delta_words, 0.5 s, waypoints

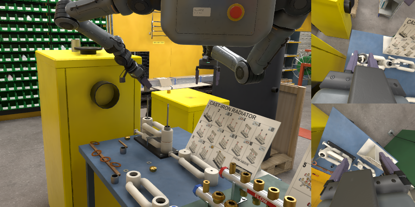R 279 260 1448, 0 100 0, 98 0 -18, 94. L -38 286 1459, 58 74 34, 50 0 -86, 32. Base. Camera 608, 1 26 97, 100 -3 0

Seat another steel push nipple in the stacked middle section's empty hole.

R right 0 L right 4 down 106 away 6 ccw 1 close 31 B500500500
